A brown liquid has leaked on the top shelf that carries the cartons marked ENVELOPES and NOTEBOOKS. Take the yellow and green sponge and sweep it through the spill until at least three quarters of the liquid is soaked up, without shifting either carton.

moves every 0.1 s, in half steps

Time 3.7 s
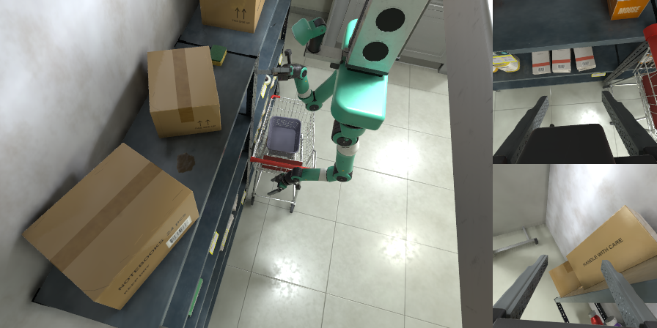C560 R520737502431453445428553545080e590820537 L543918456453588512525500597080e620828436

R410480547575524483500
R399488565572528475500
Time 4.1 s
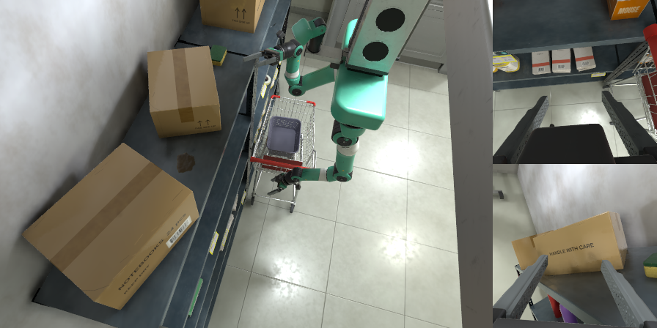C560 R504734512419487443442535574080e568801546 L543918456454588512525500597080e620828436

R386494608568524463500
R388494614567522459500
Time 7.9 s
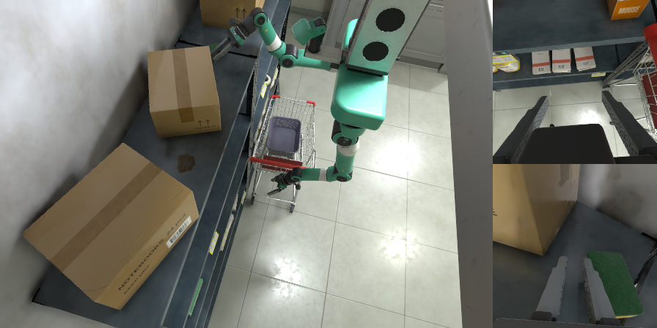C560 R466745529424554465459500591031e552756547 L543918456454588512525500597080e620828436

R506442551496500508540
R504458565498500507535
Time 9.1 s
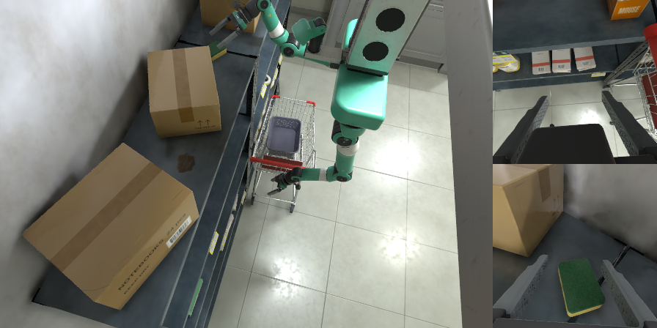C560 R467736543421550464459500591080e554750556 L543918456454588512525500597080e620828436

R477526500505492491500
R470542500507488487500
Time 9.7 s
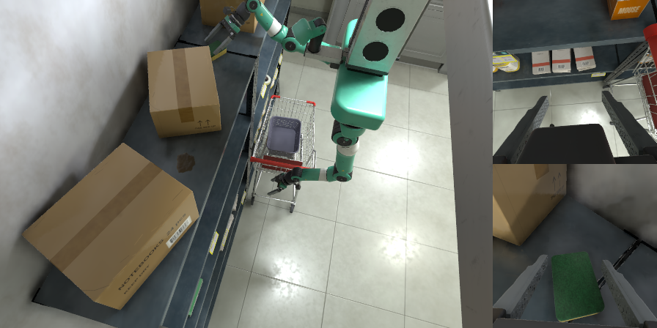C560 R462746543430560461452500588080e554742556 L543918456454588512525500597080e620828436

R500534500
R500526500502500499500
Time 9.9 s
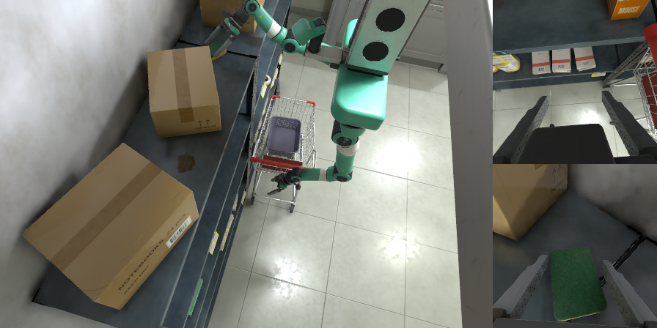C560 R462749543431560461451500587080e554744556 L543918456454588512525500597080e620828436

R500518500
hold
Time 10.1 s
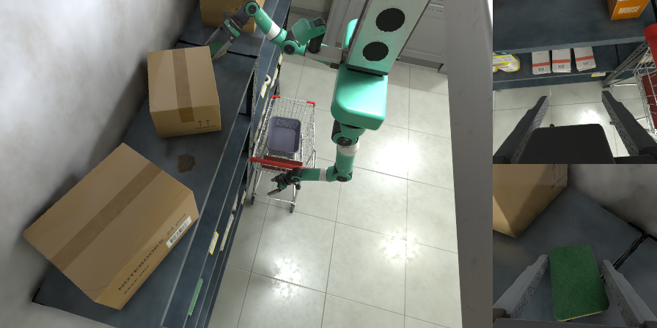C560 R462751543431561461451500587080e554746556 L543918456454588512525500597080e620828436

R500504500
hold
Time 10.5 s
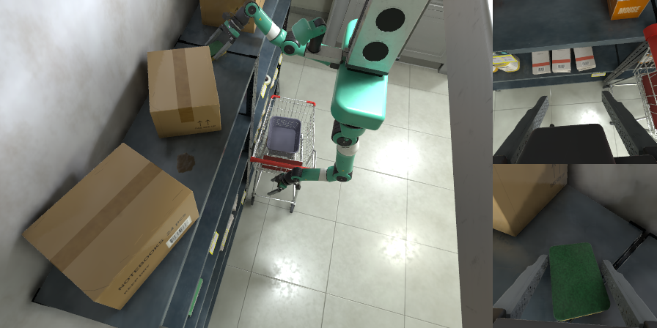C560 R462752543431561461451500587080e554746556 L543918456454588512525500597080e620828436

hold
hold
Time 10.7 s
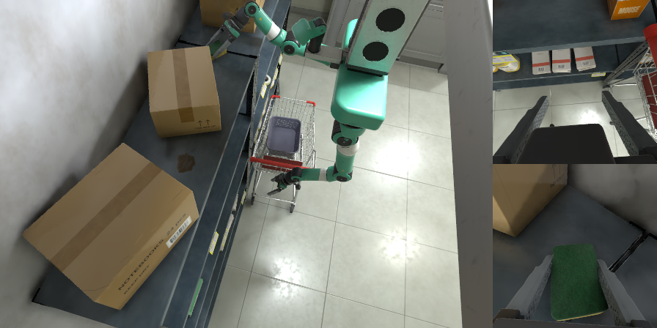C560 R462751543431561461451500587056e554746556 L543918456454588512525500597080e620828436

hold
hold
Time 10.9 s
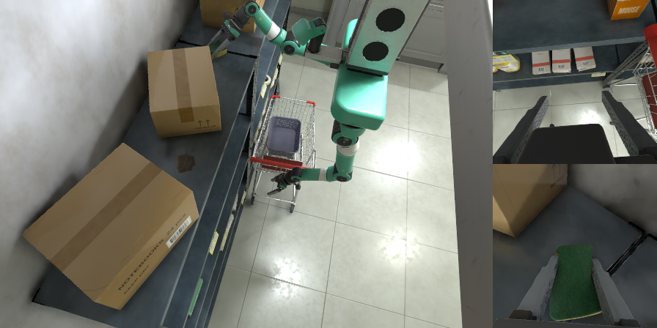C560 R462751543431561461451500587048e554746556 L543918456454588512525500597080e620828436

hold
hold
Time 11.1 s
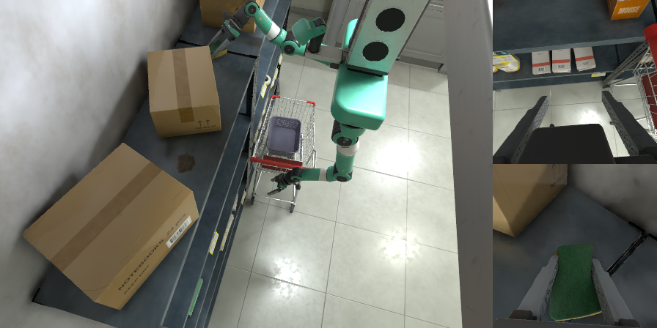C560 R462751543431561461451500587047e554746556 L543918456454588512525500597080e620828436

R502490499498502501500
R502476496497504502500
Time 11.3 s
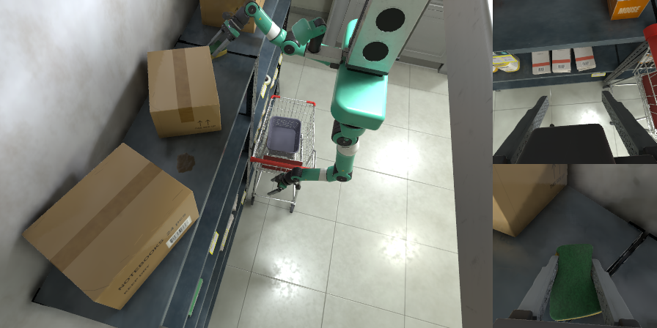C560 R462751543431561461451500587047e554746556 L543918456454588512525500597080e620828436

R509454485497508502500
R515438473498512501500
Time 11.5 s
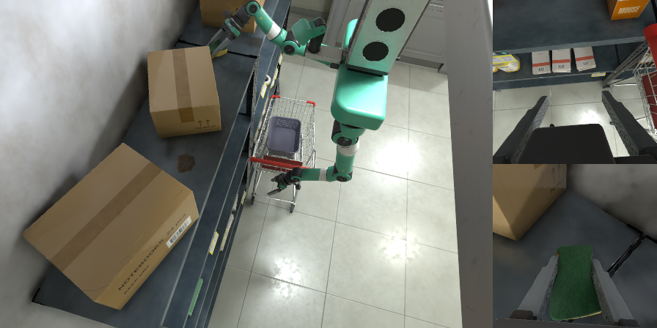C560 R463748542429560462453501588047e554746555 L543918456454588512525500597080e620828436

R528428458502514499500
R540426447504514495500
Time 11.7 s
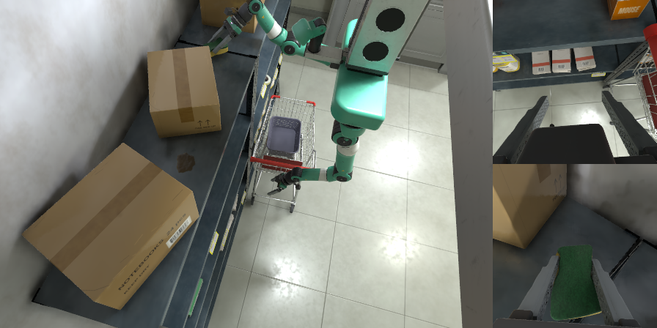C560 R465742540428560465457501590047e553744553 L543918456454588512525500597080e620828436

R552416443
R561408445502504496500
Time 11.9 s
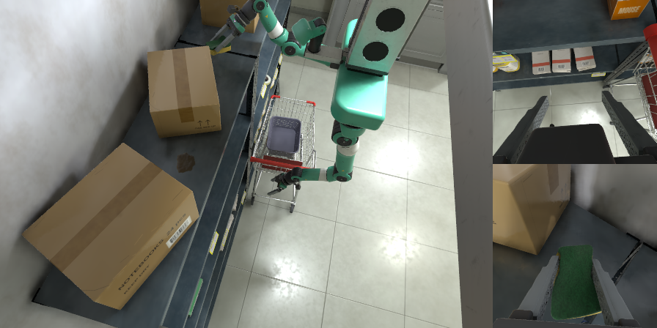C560 R469736535428561468460500592047e553742549 L543918456454588512525500597080e620828436

R566398454500500500500
R568394463498496504500
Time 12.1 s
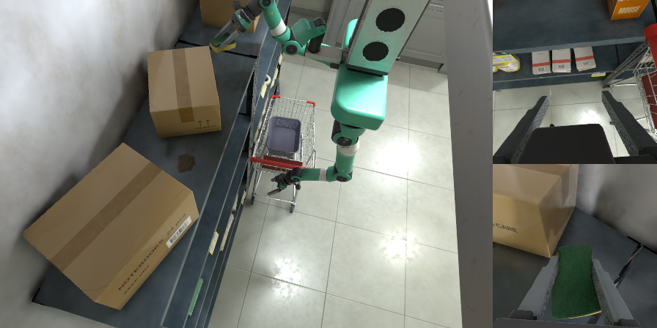C560 R474727530428562469460500592047e554737546 L543918456454588512525500597080e620828436

R565392463496496505500
R562392460495496509500
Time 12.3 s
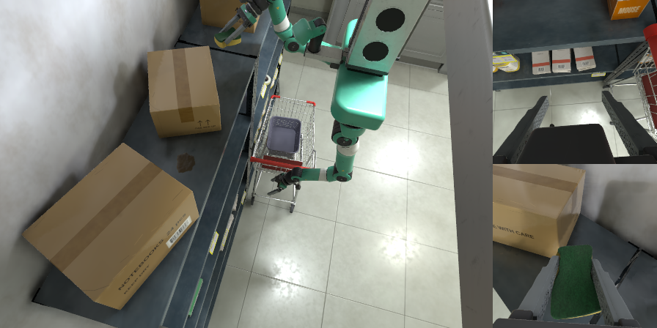C560 R480718528427560468459500591047e555732545 L543918456454588512525500597080e620828436

R556402457493498513500
R546416462492498516500
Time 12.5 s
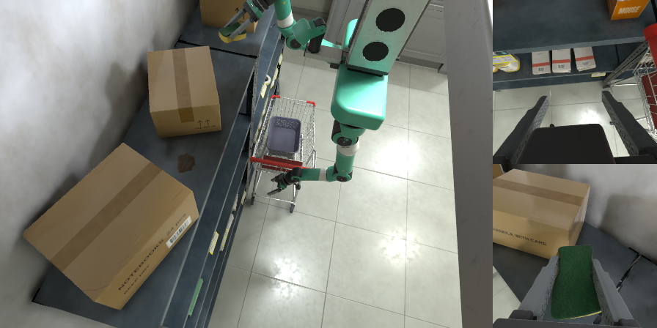C560 R485709524425557466459500591047e556727543 L543918456454588512525500597080e620828436

R535436470492498516500
R524454479494498515500
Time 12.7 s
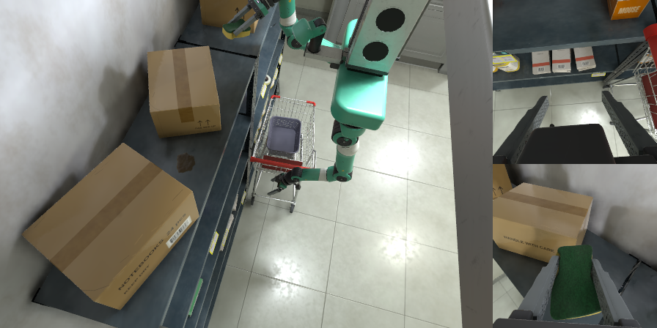C560 R488703521423552464458500591047e557726542 L543918456454588512525500597080e620828436

R513474487
R505488494
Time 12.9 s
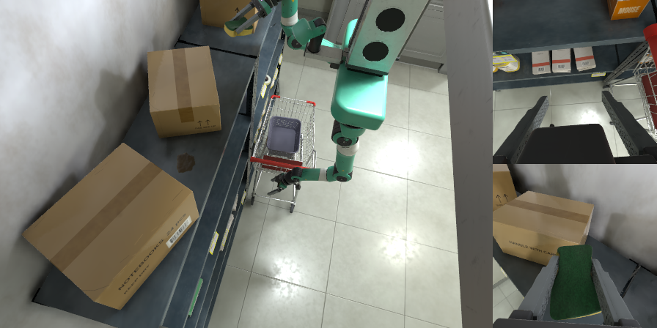C560 R490700520421549463458500591047e557726542 L543918456454588512525500597080e620828436

hold
R500498500498500501500
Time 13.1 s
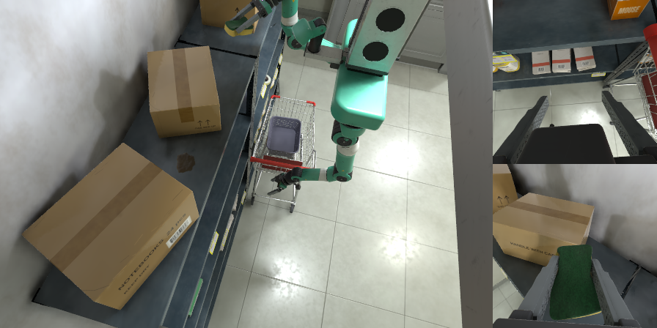C560 R490700520421549463458500591047e557726542 L543918456454588512525500597080e620828436

hold
hold
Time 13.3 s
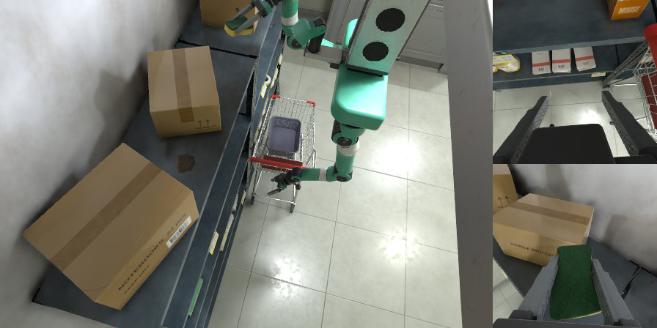C560 R490700520420548463458500591047e557726542 L543918456454588512525500597080e620828436

hold
B500502499
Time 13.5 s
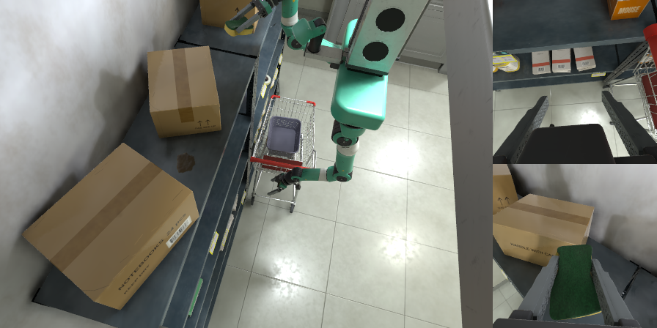C560 R490700520420548463458501591047e556726542 L543918456454588512525500597080e620828436

B499507496
B497515492
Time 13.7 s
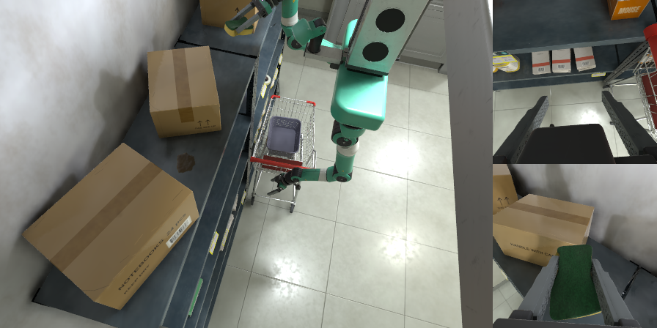C560 R490700519420548463458500591047e557726541 L543918455454588512525500597080e620828435

B495523487
B493531483
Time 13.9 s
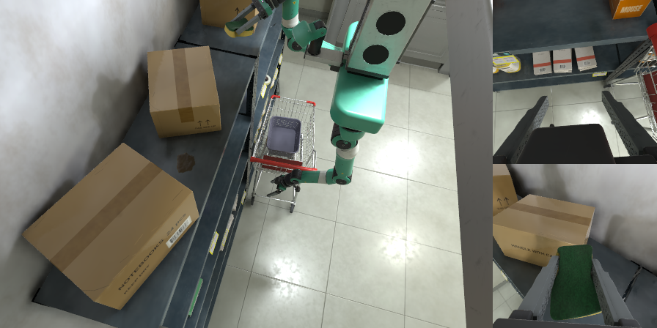C560 R490700517420548465460500592047e557726538 L542918452454588513527500596080e619828430

B492539478
B491546474
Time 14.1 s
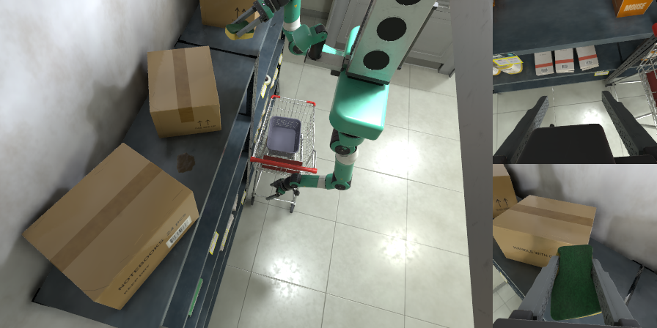C560 R491700513419548467463500593047e558726532 L541918446454588514530500595080e617828422

B491552471
B490558468
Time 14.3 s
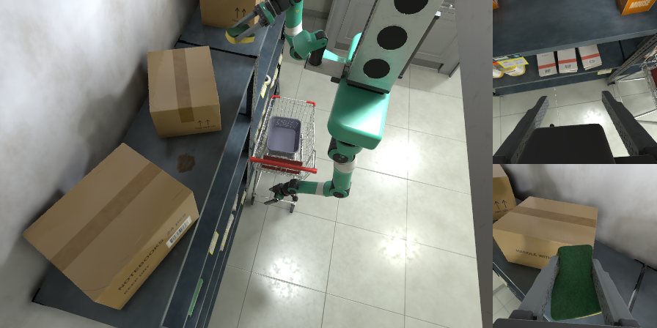C560 R491700507417548470466501594047e559726524 L539918439455588516534500594080e613828412

B489563465
B488567462
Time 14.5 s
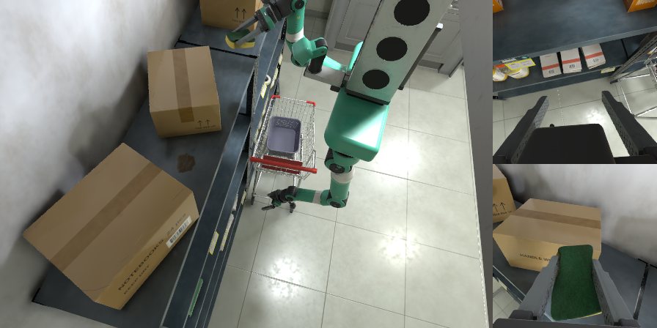C560 R491700501416548474471501596047e560726514 L535918430456588518538500592080e608828399

B488570460
B487573459
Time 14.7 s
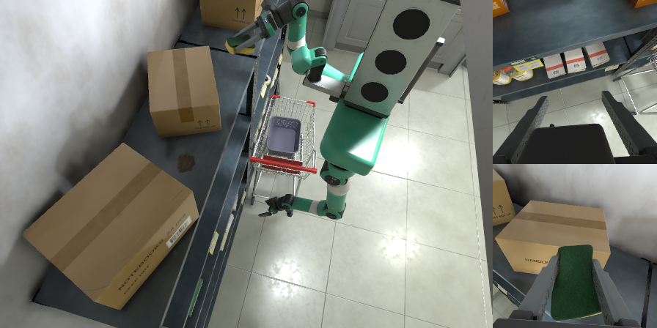C560 R491700493415548479476501597047e561726502 L531918420457588521543500590080e602828385

B487575459
B487576458
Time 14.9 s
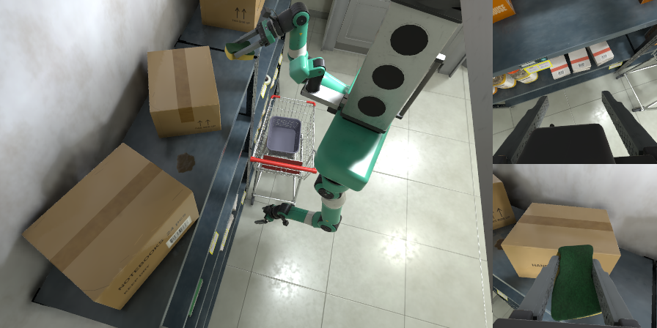C560 R490700485414548484482501598047e561726490 L526918409458588523549500587080e595828371

B488575458
B487573459
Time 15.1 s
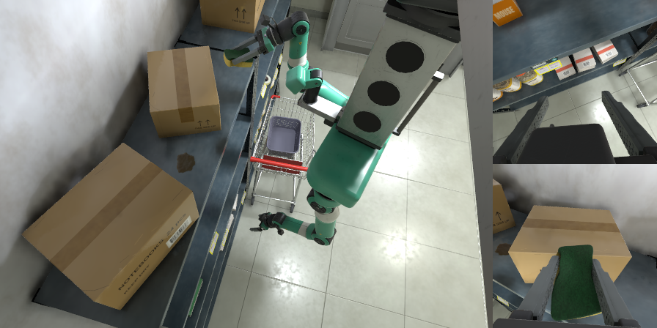C560 R489700477413548489488501599047e559726478 L520918399459588526554500584080e587828357

B487571460
B488568462
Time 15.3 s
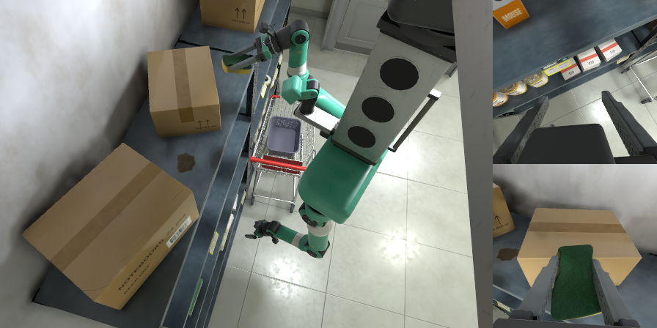C560 R488700469412548494494501600047e558726466 L514918390461588528559500581080e578828344

B489565464
B490560467
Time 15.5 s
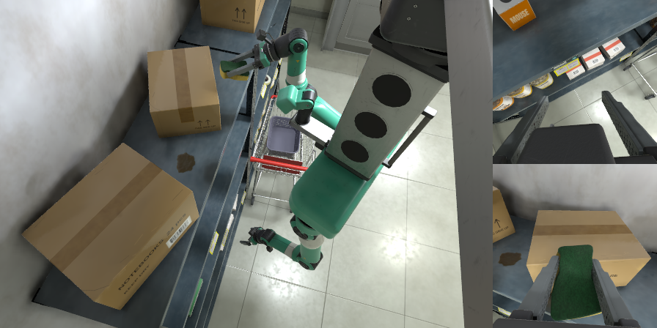C560 R486700462412548499499501600047e556726455 L508918382463588530563500578080e570828332

B490554470
B491548473
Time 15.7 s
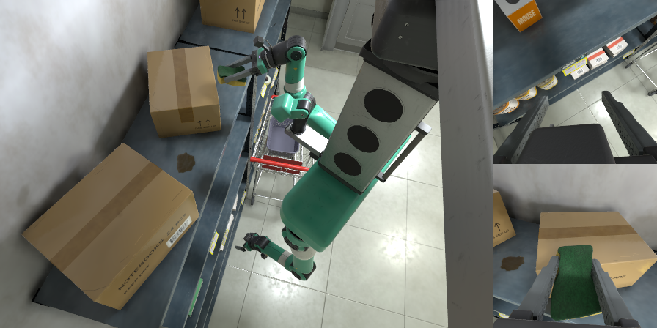C560 R484700456412548503504501600047e553726446 L502918375464588532566500575080e562828323

B492541477
B493534481
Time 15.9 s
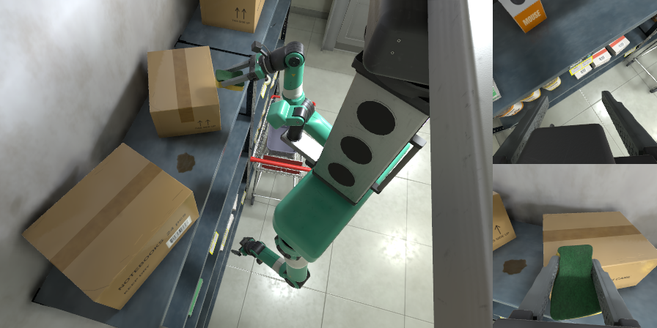C560 R482700452412548506507501600047e551726439 L498918370465588533569500573080e556828316

B495526485
B496518489
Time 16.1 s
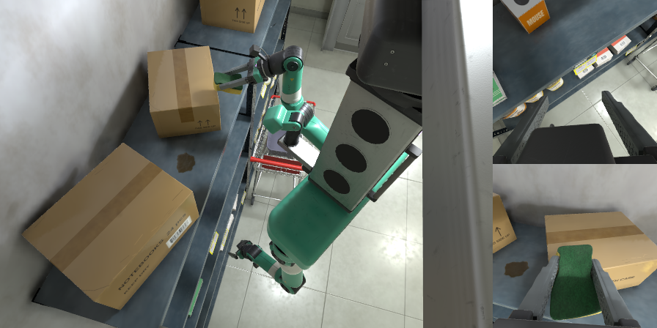C560 R481700449413548508509501600047e550726435 L495918367466588534570500571080e552828311

B498510494
hold
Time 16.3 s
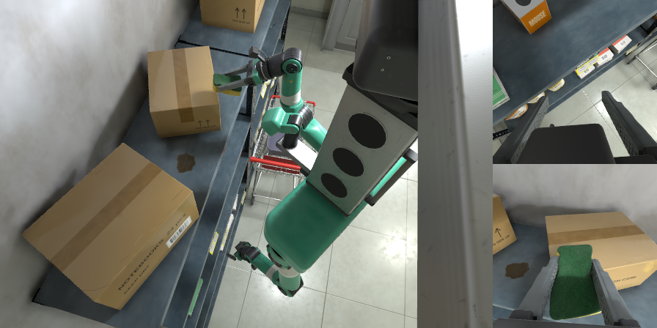C560 R481700448413548509510501599047e549726433 L494918365466588534571500570080e550828309

hold
hold
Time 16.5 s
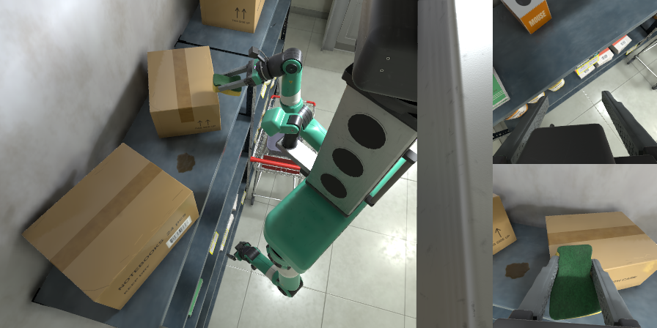C560 R481700448413548509510500599047e549726433 L494918366466588534571500570080e550828309

hold
hold
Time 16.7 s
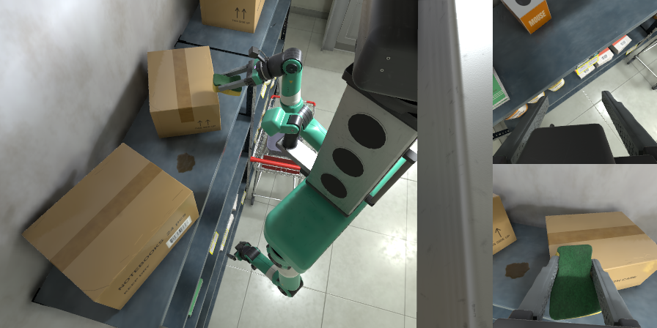C560 R481700448413548509510500599047e549726433 L494918366466588534571500570080e550828309

R498496491500492497500
R499494478502484496500
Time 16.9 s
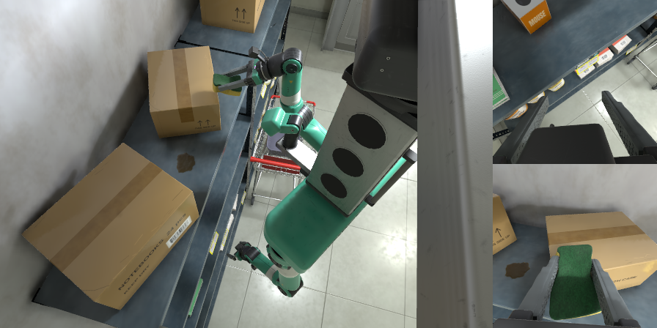C560 R481700448413548508510500600047e550726433 L494918366466588534571500570080e550828309

R497492460501472494500
R493496442501464492500
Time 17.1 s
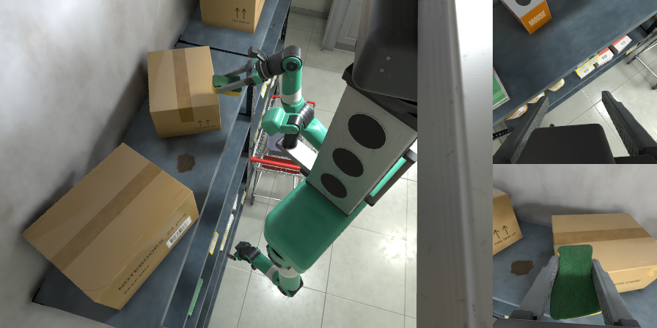C560 R480699445413550503503500600047e550724433 L494918366466588534571500570080e550828309

R487504427500458490500
R481516413501456489500
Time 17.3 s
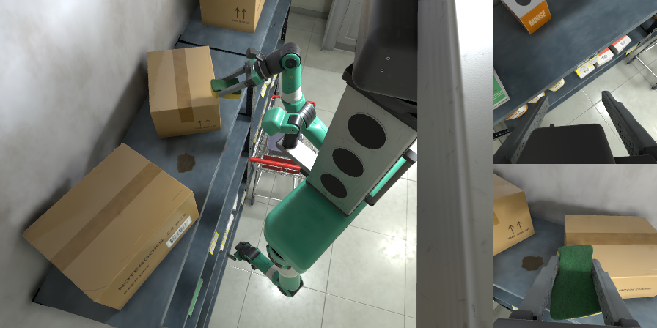C560 R479699439415552493491500600047e551721432 L494918366466588534571500570080e550828309

R474534401501456489500
R468550393503458490500
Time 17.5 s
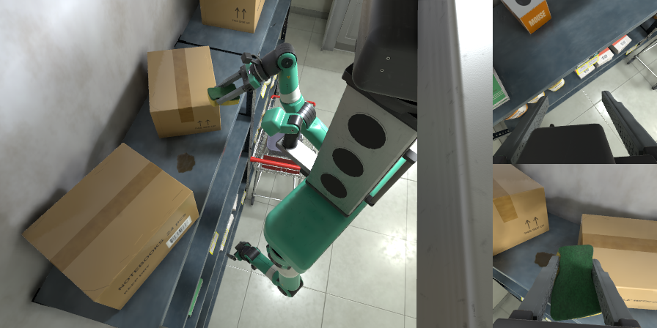C560 R478701431418555482478500598047e550720429 L494918366466588534571500570080e550828309

R464566394501464492500
R460576399502470493500
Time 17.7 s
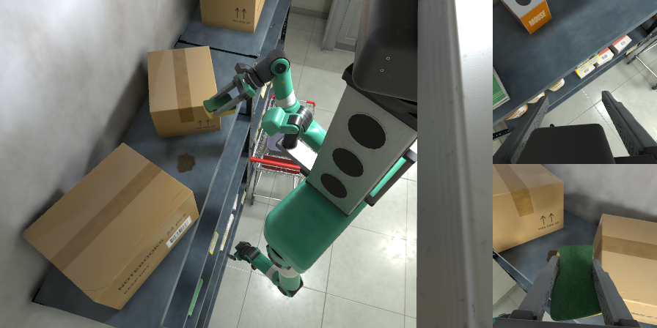C560 R474706422422557474467500595047e547723426 L494918366466588534571500570080e550828309

R458582406501476494500
R457588412502482496500
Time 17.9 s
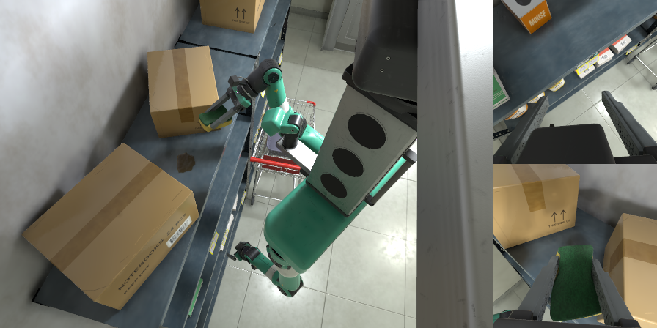C560 R471713414426559468460500592047e543728423 L494918366466588534571500570080e550828309

R458594422500488497500
R456600433
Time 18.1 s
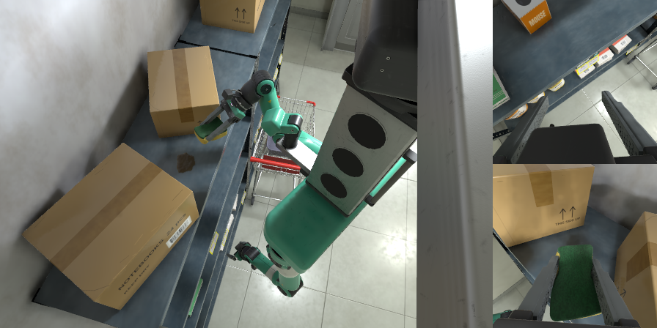C560 R467721407427560465457500590047e539735419 L494918366466588534571500570080e550828309

R455608454498502501500
R454610480497510502500
